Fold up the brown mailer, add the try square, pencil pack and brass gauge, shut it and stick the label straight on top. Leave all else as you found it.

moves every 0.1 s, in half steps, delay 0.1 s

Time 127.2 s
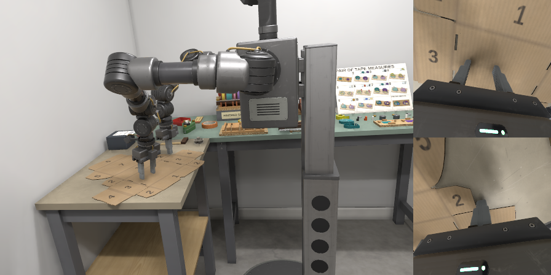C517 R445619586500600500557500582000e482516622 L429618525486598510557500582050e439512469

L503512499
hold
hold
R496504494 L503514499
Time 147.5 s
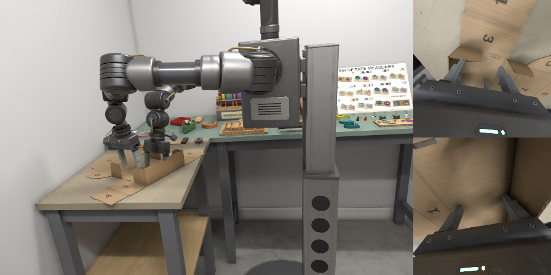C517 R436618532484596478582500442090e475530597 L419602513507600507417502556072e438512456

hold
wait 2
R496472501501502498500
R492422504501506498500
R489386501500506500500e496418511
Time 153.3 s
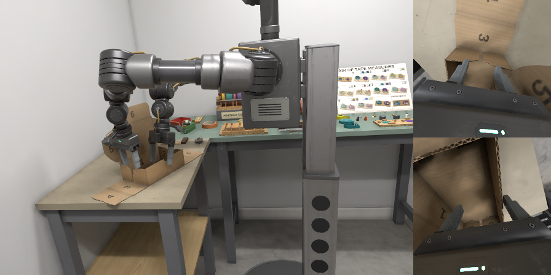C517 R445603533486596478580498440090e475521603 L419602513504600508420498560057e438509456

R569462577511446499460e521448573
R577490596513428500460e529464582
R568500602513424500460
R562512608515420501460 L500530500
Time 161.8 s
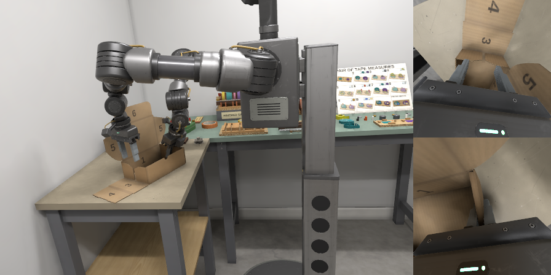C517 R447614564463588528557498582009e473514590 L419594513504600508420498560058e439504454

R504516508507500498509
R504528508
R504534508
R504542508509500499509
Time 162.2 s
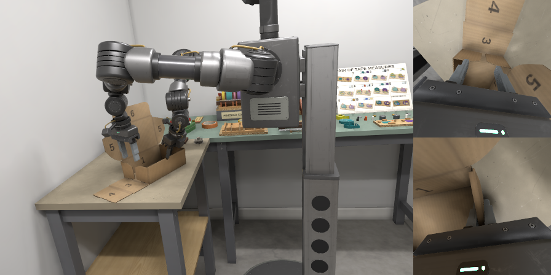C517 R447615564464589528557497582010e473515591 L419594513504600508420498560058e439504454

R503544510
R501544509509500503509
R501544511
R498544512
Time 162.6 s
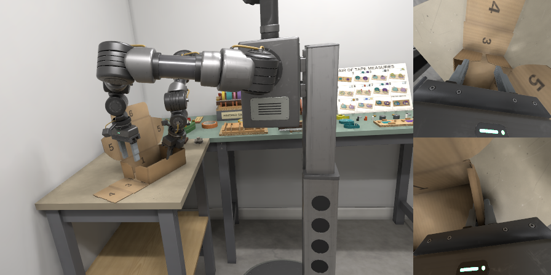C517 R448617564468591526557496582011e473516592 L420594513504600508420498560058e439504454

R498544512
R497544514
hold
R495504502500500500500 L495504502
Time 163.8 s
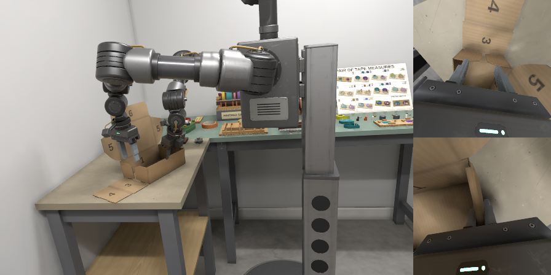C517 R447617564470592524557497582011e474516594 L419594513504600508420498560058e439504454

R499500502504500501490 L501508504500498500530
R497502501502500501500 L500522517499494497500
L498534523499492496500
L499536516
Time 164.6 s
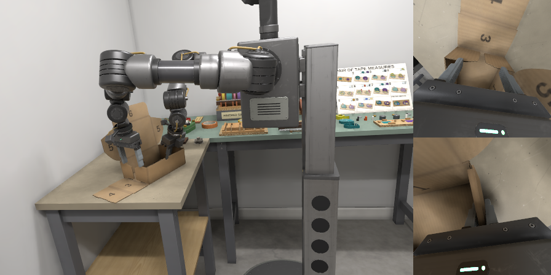C517 R447615564464590525557500582024e474515593 L419602516505599509418499557068e438510459

R495486502507500509500 L500524500
R495494502505500504500
hold
hold
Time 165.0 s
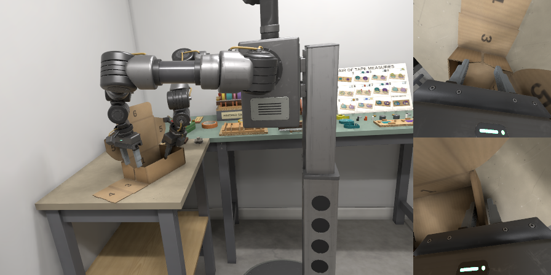C517 R447613564460587528557500582024e473514591 L419602517505599509418500557058e438510459

hold
hold
R497502501
hold
R497502501
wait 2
R502468494500500500503e503450480 L497500497
R506432487e507416473 L491480489500508500460
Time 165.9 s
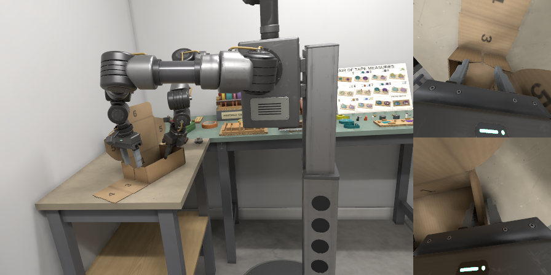C517 R447613564460587528557499582024e474511589 L419602517505599508418500557058e438510459

R515414480e514402467 L479478457499538502460
R521424469499500497500e517412470 L469490426498572506460
R508460448489500483500e510454482 L458502413500588506462
R484504429479500469500e497514509 L449510417500592506500
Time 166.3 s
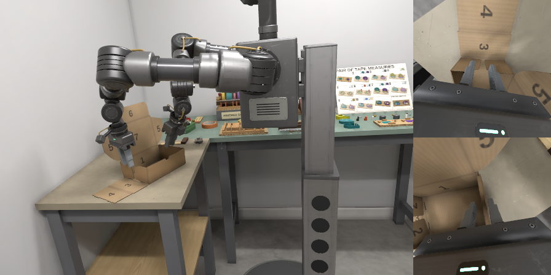C517 R450597559461588527557500582027e476494584 L414599506506600505442499581017e439505453

R473552438475502464500e485566518 L442518423500594506500
R473586457478500467500e483586511 L440524430497594508500e500516477
R484596480486500480500e487584500 L443530434497594508500e496534480
R495588490e492570493 L450536436498592506500e496536486
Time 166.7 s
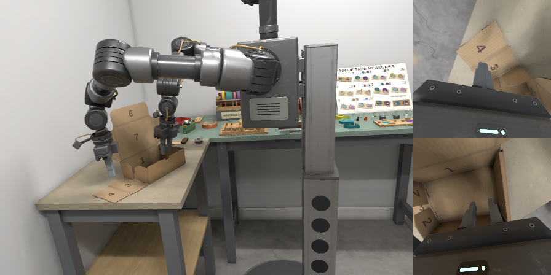C517 R445608547484598512557499582027e474509586 L402603490504600502505498600000e439507449

R499566496e496554492 L459544448500582506500e496542488
R500544500e498544499 L471548462500566506500e498548493
R499522502e498526506 L483534481499538504500
L491516495
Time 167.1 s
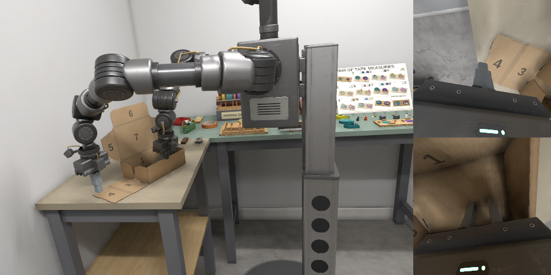C517 R445618546484598511557500582027e473516585 L395612480500600500555500584000e438515447

hold
R501522503
hold
hold
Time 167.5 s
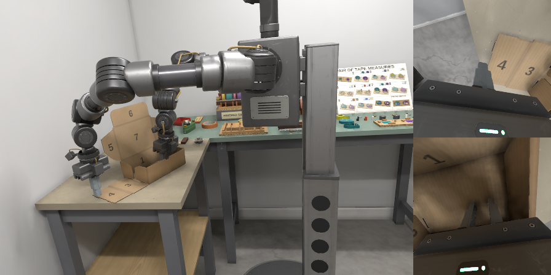C517 R445618546484598511557500582027e473516586 L395613480500600500557500582000e438515447

hold
L493502502
hold
L495504502
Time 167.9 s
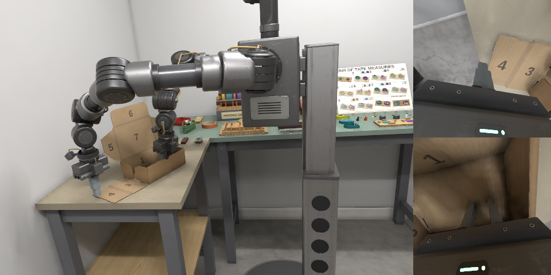C517 R445618546484598511557500582027e473516586 L394613480500600500557500582000e438515448

hold
hold
hold
L499520504
L501536504
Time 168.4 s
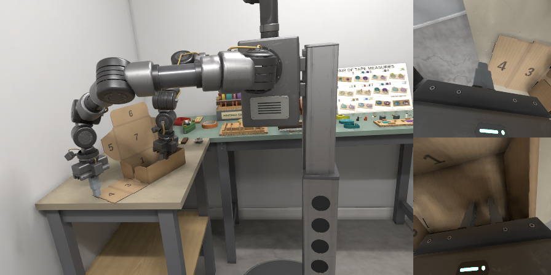C517 R445618546484598511557500582027e473516586 L394614481500600500557500582000e438516448

L501538504
L499526504
L498514506497500503500
L501506509492500506500
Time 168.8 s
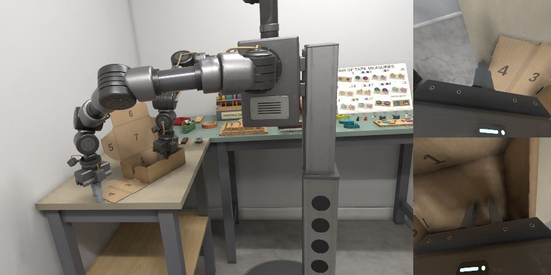C517 R445618546484598511557500582027e473516586 L395619481499600499557501582000e438519450

L506504513
L507504515
L505504510506500494500
L505504510519502488500
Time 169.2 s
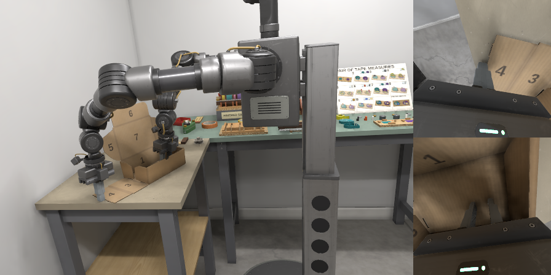C517 R445618546484598511557500582027e473516586 L396619482498600497556504583000e438519451

L505502510536502475500
L503498510551500463500
L502496511565498459500
L500492513573496462500
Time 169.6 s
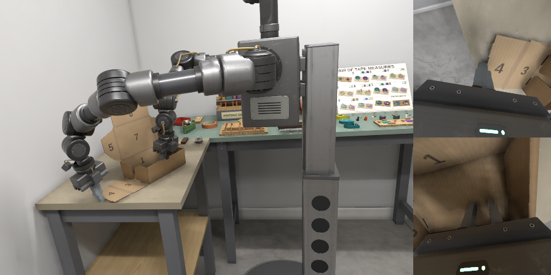C517 R445618546484598511557500582027e473516586 L396618483519594529553465578000e439525446

L499482516569496465500
L500470519559496470516
L507460528544496477500
L517460538531496485540
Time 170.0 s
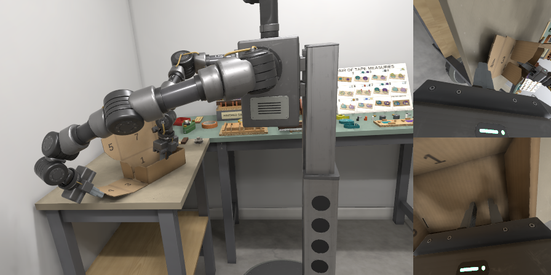C517 R445618546484598511557500582027e473516586 L396613485535568564538427556009e440538448

L523460550521494495540
L524458553515490499540
L530460559512488502534
L533468564509486503500
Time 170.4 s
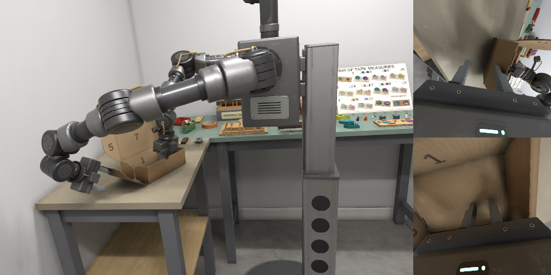C517 R445618546484598511557500582027e473516586 L403604496532559574534420549067e441535435

L530474566508484507500
L526482566507482511496
L526492566502482518500
L527502569493482525495
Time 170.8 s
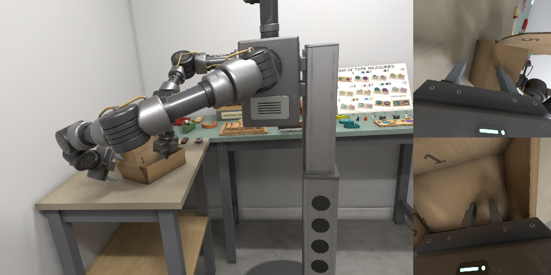C517 R445618546484598511557500582027e473516586 L409600509518558579535421550068e448543420

L526512566479480537500
L521520560465480547495
L517530548447488554500
L513542534434498551495
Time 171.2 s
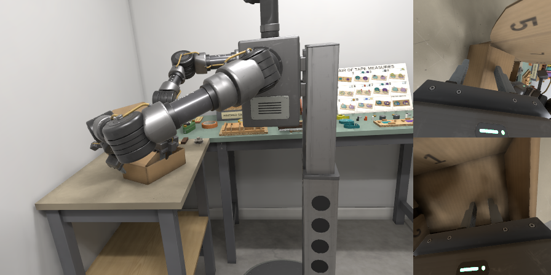C517 R445618546484598512557500582027e473516586 L415603521488576564548448571058e448545421

L504550518430500550500
L499564504432500544500
L492562493443500535500
L487542489456502529495
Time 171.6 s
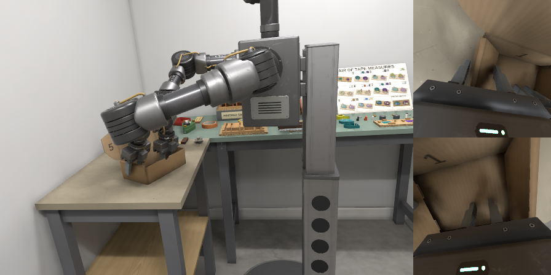C517 R445618546484598511557500582027e473516585 L416612523461588528556499583053e441541443

L488528487470502519500e491492563
L489516488484500509495
L489508488
L489506488498500499495
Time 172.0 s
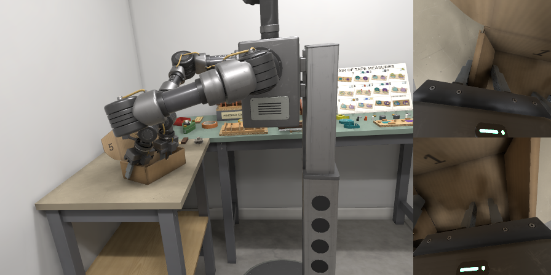C517 R445618546484598511557500582027e473516586 L414615521453587516556515582043e440540451

L489502488501500496500
L490502492506502496495
L491500495508502494500
L493500495511500493495
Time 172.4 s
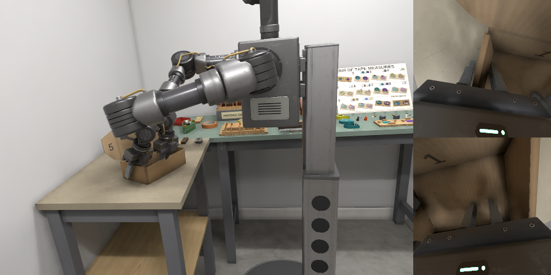C517 R445618546484598511557500582027e473516586 L414614520456588519557511582034e440540448

L493500495514500490500
L495498496514500490495
L495498496511500493500
L494500498505500498495
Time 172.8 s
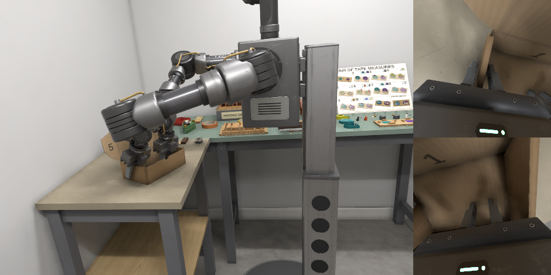C517 R445618546484598511557500582027e473516586 L414614520461588527557500582025e442541441

L494502498
L492502497498500499495
hold
L492502497498500499495
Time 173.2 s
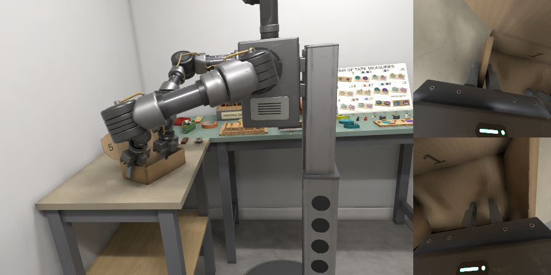C517 R445618546484598511557500582027e473516586 L414614520461588527557500582016e442541441

hold
L494504498500500500497
L496504501500500500518
L497508501492500506500
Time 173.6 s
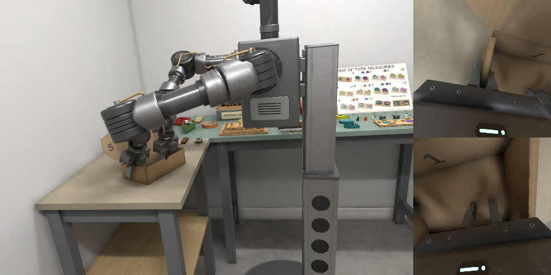C517 R445618546484598511557500582027e473516586 L413614520462588527557500582010e442541440

L499512504483498511495
L500514506481498512486
L498512506483500511500
L496510501489500507500
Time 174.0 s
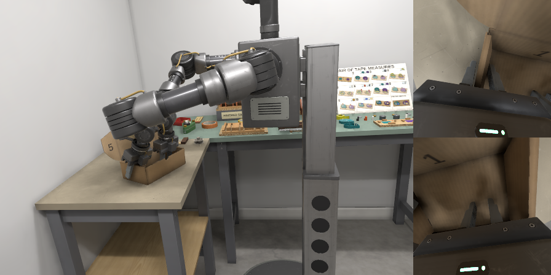C517 R445618546484598511557500582027e473516585 L413614520455588518557513581020e440540448

R499524502 L497510501
L497510501497498503500
L497508501499496502500
L496506501500496500500
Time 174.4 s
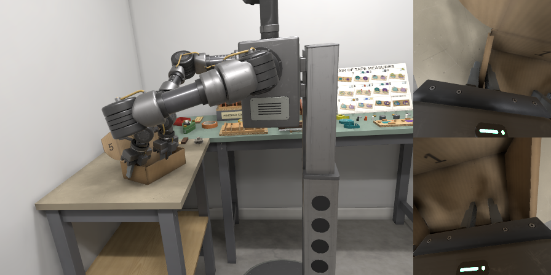C517 R445618546484598511557500582027e473516586 L413614520458588521558508581012e441540445

L496504499502496501500
L496502499503496499500
L494502500505496498500
L494500500503496499500
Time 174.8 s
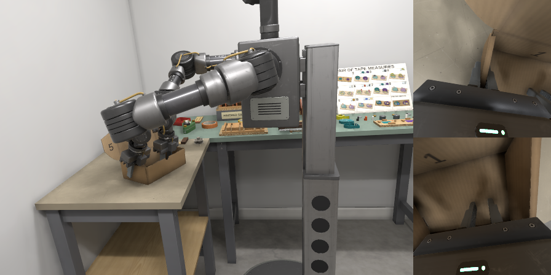C517 R445618546484598511557500582027e473516586 L414614520462589527558500581009e442541441

hold
hold
L496512501500498500509
L495524502
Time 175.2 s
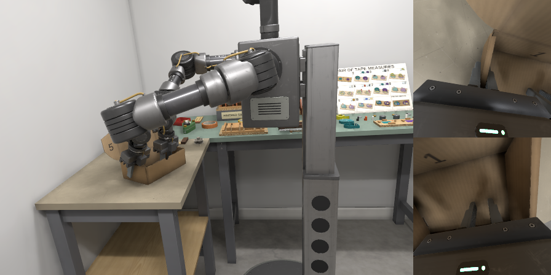C517 R445618546484598511557500582027e473516586 L414614520462589527558500581009e442541441

L495534502
L496542501502498501509
L496544501
L495544502503498503509
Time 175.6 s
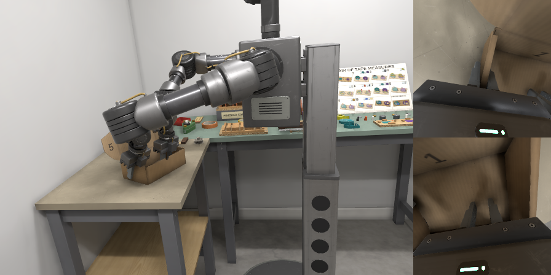C517 R445618546483598511557500582027e473516585 L414616520464590526557500582010e442542442

L493544502
L492544504
hold
hold
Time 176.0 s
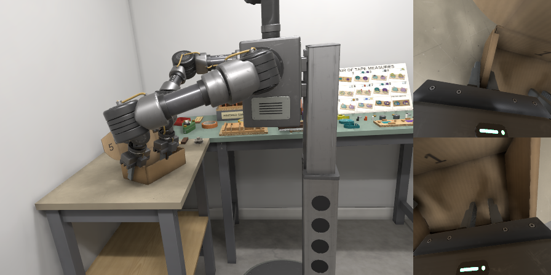C517 R445618546483598511557500582027e473517585 L414616520465591524557500582010e442542443

R499498502 L490510505507500511516
R501472503 L492478504
R508440503 L501442498
R525416502 L519414488
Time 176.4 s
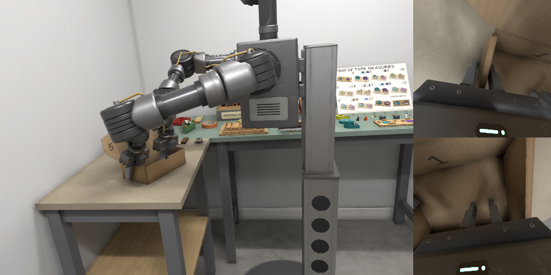C517 R446611547485598511557500582027e473512587 L414609519463589526557500582026e441539441

R543406523 L536406483e493426485
R550410551500500500521 L539418480e492406487
R544432587501498498500e528434590 L515450463e503432467
R535460612499494496500e535452607 L489482445e511472443
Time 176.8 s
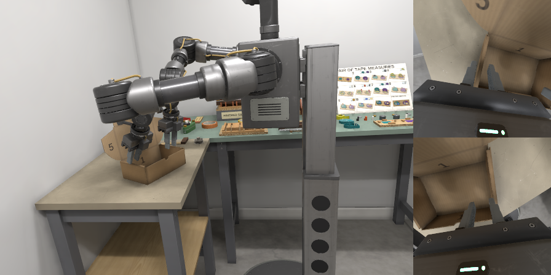C517 R454595556484598511556500583045e477497600 L420595514461588527557500582026e440524436

R523484622498486493500 L474500423
R514498624499480491500 L469500413
R505508625497476490500 L472498416
R498514628497474490500 L477496431
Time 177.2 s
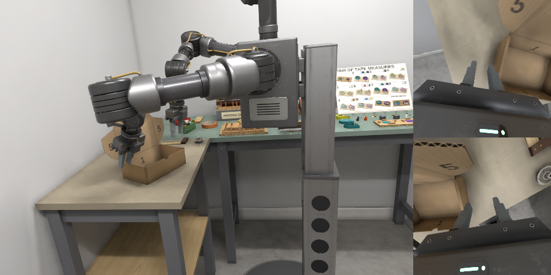C517 R457593581488599508545499589048e487495625 L414595498461588527557500582026e445524419

R490520628497474490500 L488498462
R483522628498474489500e547514571
R478526626498472489500e543512559
R474528618497474490500e532516543
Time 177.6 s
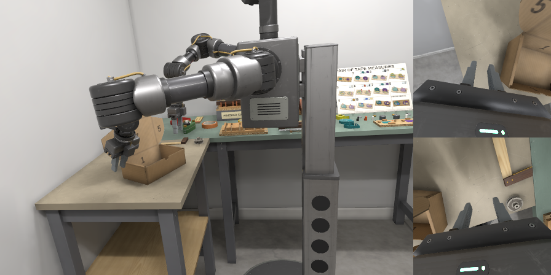C517 R454597608495600503527498596048e497498641 L412594493461588527557500582026e447524415

R477532604496478492500e518522527
R479530584498482495500e509528518
R487520549e506522513
R496508518
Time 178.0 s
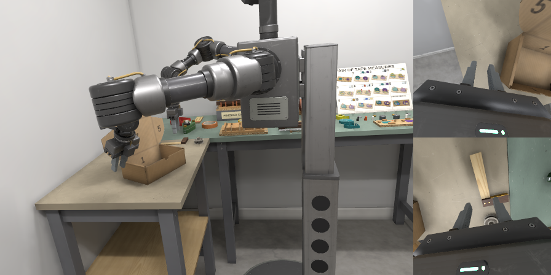C517 R450603625499600501515500599048e500503646 L412594493461588527557500582026e447524415

R499500502502498501500
R501498498
hold
hold
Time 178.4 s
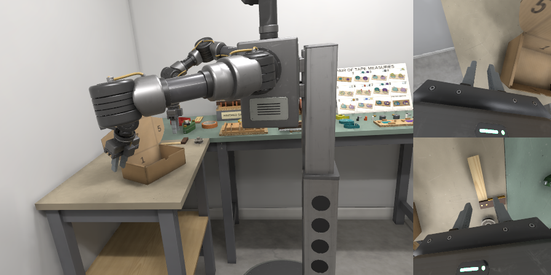C517 R450603625499600501514499599048e500503646 L412594493461588527557500582026e447524415

hold
R503500499 L502500501
R505498498
hold
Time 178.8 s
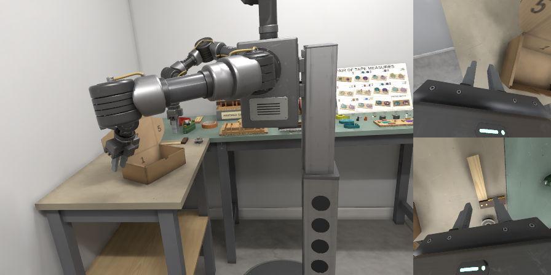C517 R451603625499600502514499599048e500503646 L412594493461588527557500582026e447524415

hold
hold
R497536501500502500500
R496566501
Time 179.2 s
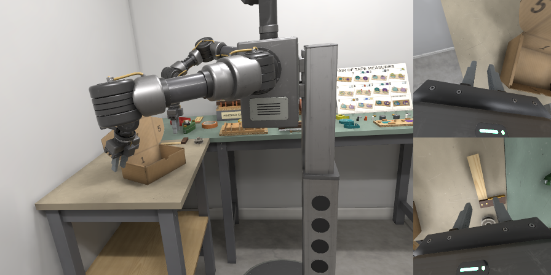C517 R451605625499600501515499599048e500504646 L412594493461588527557500582026e447524415

R497572501 L500500500
R495554502500500500497
R499540502
R500528500500500500497
